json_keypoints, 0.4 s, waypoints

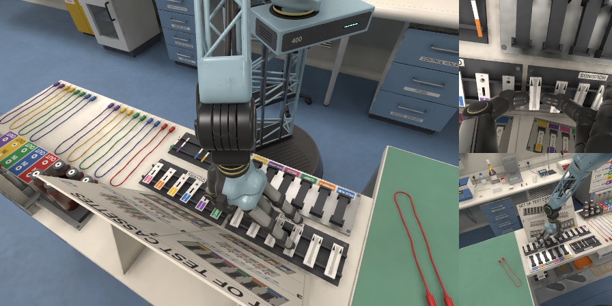R 552 -428 17, 4 3 -100, 75 66 5, 19, tips 0 -22 158, 30 125 157, 0 20 160, -30 125 157. Camera 818 -538 565, -62 22 -75, 40 92 -5
{"arm": {"points": [547.7, -431.5, 137.3, 537.7, -440.7, 16.5, 567.1, -415.1, 18.4], "thumb": [0.0, -22.5, 157.6], "index": [30.3, 125.0, 156.6], "middle": [0.0, 19.8, 160.2], "ring": [-30.3, 125.0, 156.6]}}

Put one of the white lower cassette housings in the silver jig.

{"arm": {"points": [547.3, -432.1, 138.3, 540.4, -438.7, 17.7, 563.7, -418.4, 19.2], "thumb": [0.0, -20.0, 157.6], "index": [30.3, 122.0, 159.6], "middle": [0.0, 14.4, 158.7], "ring": [-30.3, 122.0, 159.6]}}
